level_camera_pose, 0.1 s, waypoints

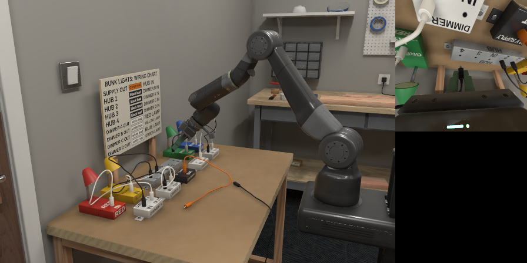R -101 471 1443, -65 76 3, -5 0 -100, 12. Base. Camera 567, 0 27 96, 100 1 0
R475618611435576503495500400012 B500500500

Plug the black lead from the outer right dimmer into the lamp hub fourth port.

R475622611435576503495500400000
